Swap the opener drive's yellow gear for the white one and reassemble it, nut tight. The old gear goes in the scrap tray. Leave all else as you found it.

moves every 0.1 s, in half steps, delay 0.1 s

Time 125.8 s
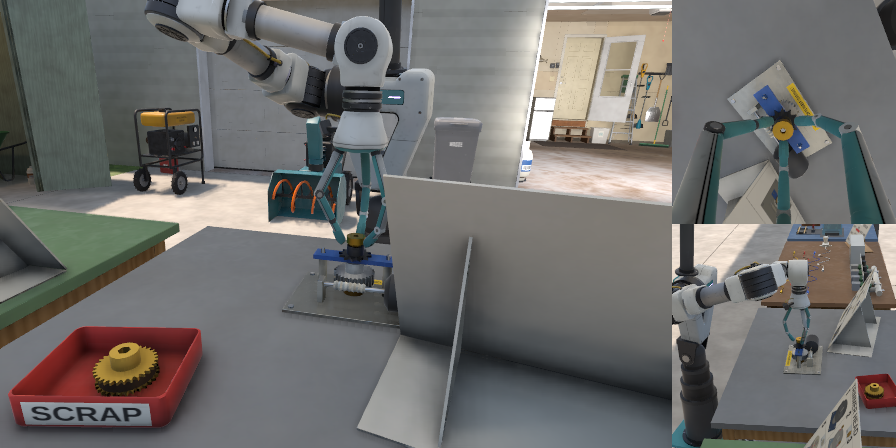C518 R511557411500600500594500533037t500476700i522512700m478512699e432465454

R502498500498344500500
R504498502498344500500
R504500502500344500500e490534493
R502500500500344502500
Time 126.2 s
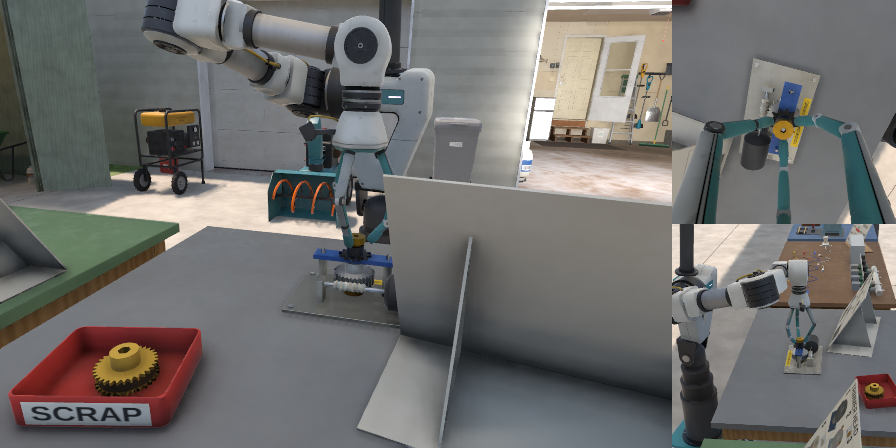C518 R511557411500600500549500587037t500476700i522512700m478512699e430471453

R502498500500344502500
R504498502500344500500t500503500i497498500m502499500e490532495
R502498502500346500500t500505500i495497500m504498500
R502498502500352500500t500505500
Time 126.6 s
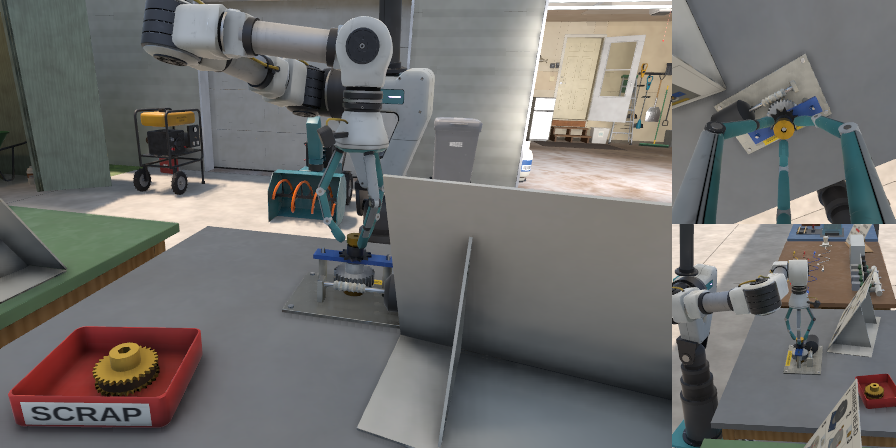C518 R511557411500600500458500591033t500477700i520511700m479511699e429476451

R502498502500392500500t500501500i499500500m500501500
R504498502500436500500t500507498i492495497m507497498
Rt500513496i484489494m514492495
Rt500517494i479486491m519489493
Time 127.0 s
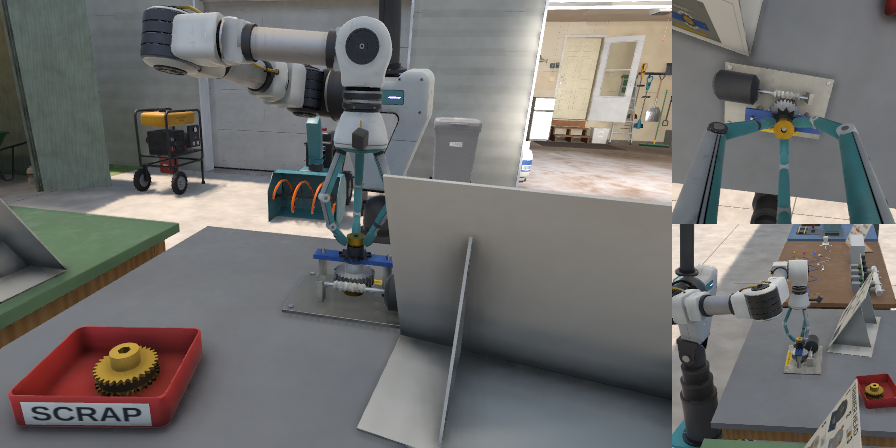C518 R511557411500600500417500556029t500479700i518511700m482511699e428480451

Rt500514495i483488493m514492495
Rt500511497i487490495m511494496
R504496502500506500500t500511497i486489495m512493496
R504496502500544500500t500512496i485488494m513493495e500486504
R504498502500586500500t500513496i484487493m515492495
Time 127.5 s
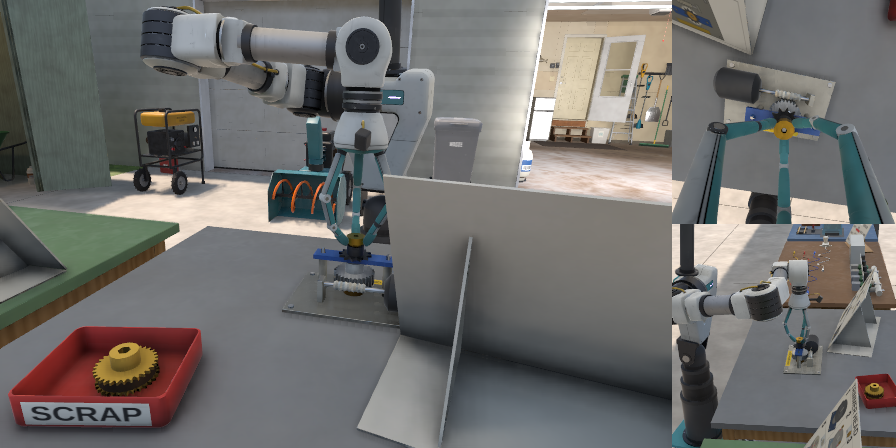C518 R511557411500600500415500553026t500480699i517511699m484510698e429480451

R502498502500620500500t500512496i484488493m513492495
R502498502500636500500i483489493m512491495e504474506
R502496500500644500500
R502496500500646500500
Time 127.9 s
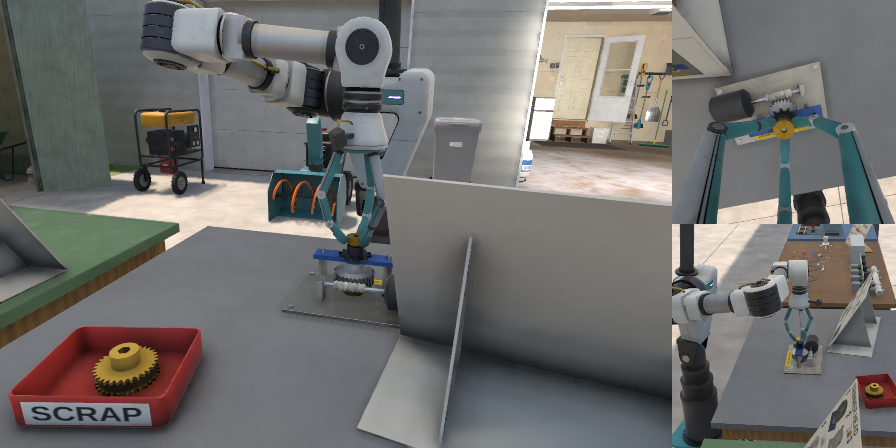C518 R511557411500600500453500588026t500480699i518509699m485510698e429477451

R502496500500646502500e506470506
R502496500500646502500
R502496502500646502500e506464508
R502496502500646500500
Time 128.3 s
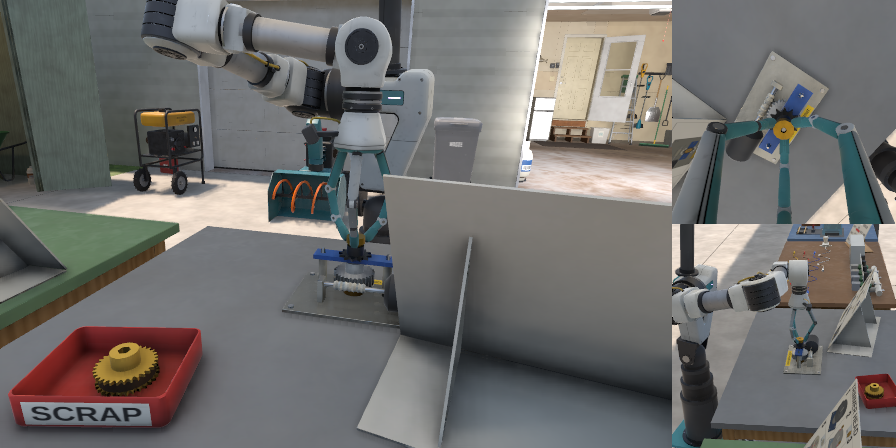C518 R511557411500600500529500596026t500480699i517509699m484510698e430472452

R502496502498646500500e507464510
R502496502500646500500t500514496m513490495
R502496502500646500500t500516495i481488493m516489494e514462509
R502496502500646500500t500518494i478487491m518488492
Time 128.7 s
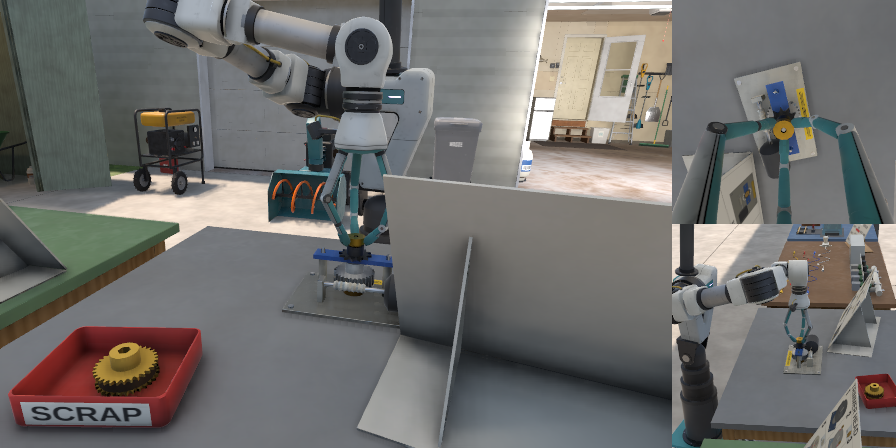C518 R511557411500600500588500547026t500480699i517509699m484510698e431466453

R502496502500646500500t500519494i478486491m520487492
R502496504500646500500t500516495i482488492m516489493e518462509
R502496502500648500500t500513496i484488494m514491495
R502496504500648500500t500515495i482487492m517489493e519456513
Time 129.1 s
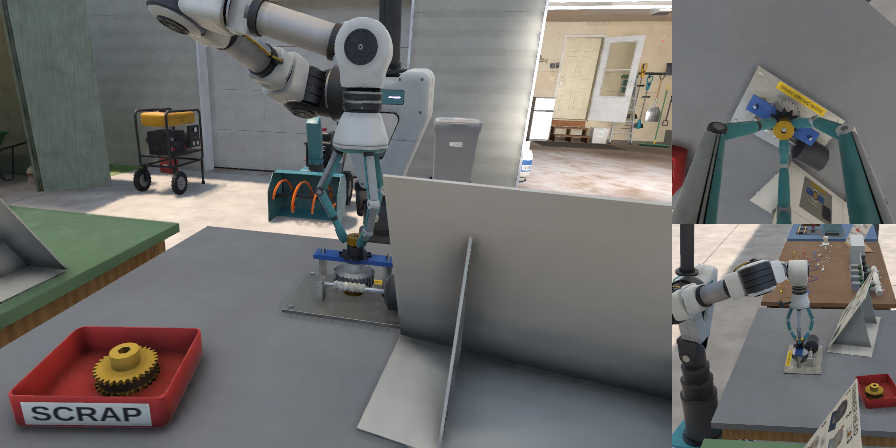C518 R511557411500600500596500471025t500480699i516510699m484509698e434461455

R504496504500646500500t500517494i479485491m519487492
R504496502500642500500t500518494i478485490m521487491e523456513
R504496502500616500500
R504496502500588500500
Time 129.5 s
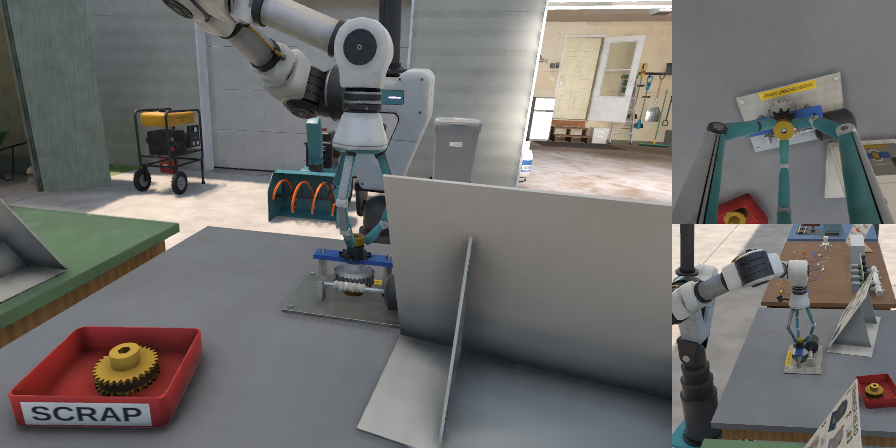C518 R511557411500600500547500412025t500481698i516510699m484510698e437454457

R504496502500564500500
R504496502500552500500
R504496502500546500500m519485491
R504496502500546500500e510482507
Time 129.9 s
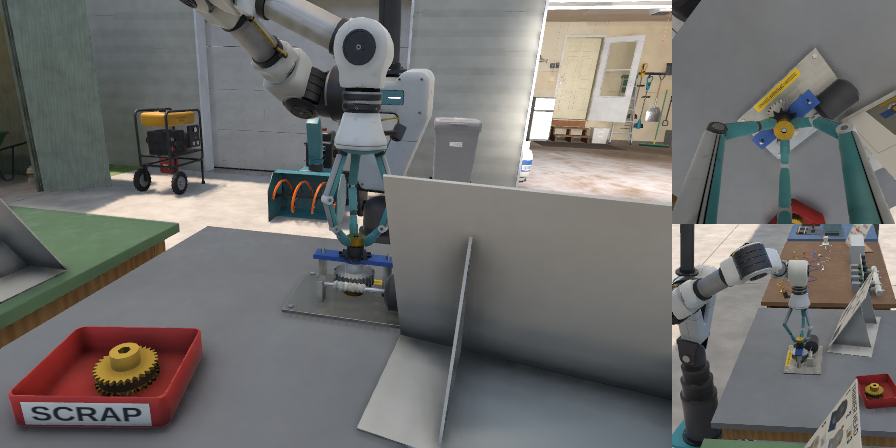C518 R511557411500600500506500400025t500481698i517509699m485511698e439450458

R504496502500546500500
R504494502500546500500
R506496502500546500500i475487490m518484492
R506496502500544500500
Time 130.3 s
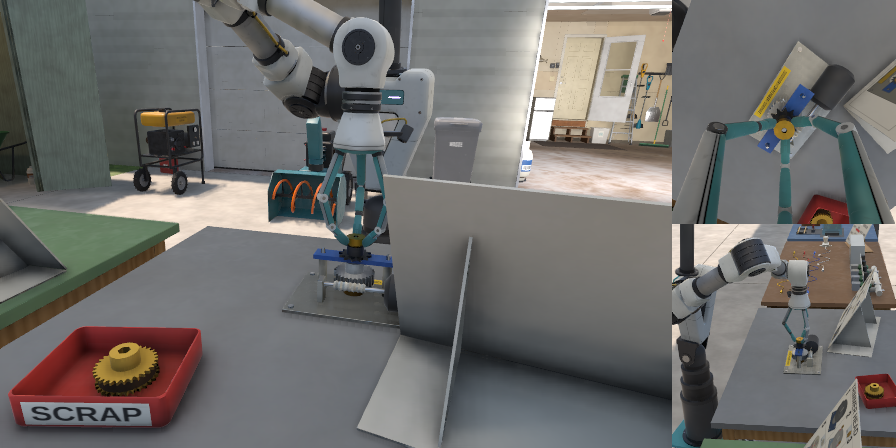C518 R511557411500600500482500402025t500481698i518508699m485511698e441447459

R506496502500536500500
R506494502500528500500i475489490m517482492
R504494502500520500500
R504496502500516500500
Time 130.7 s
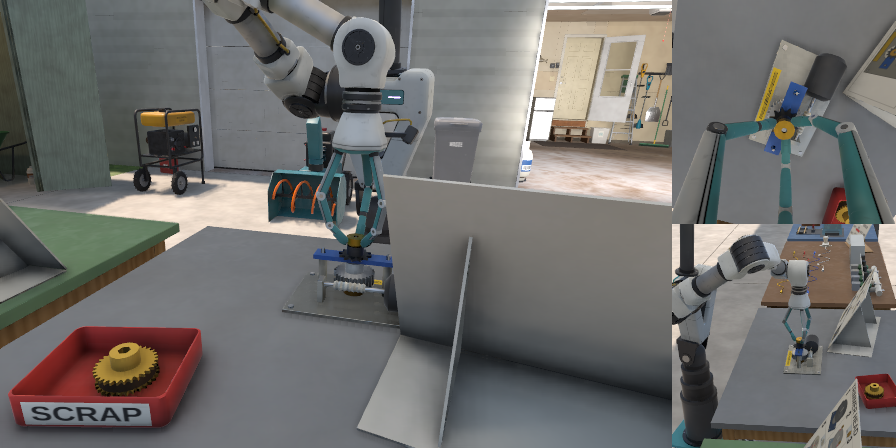C518 R511557411500600500462500408026t500481698i518508699m486512698e443446459

R504496502500516500500i474490490m516480492
R506496502500516500500
R506496502500516500500
R504496502500516500500
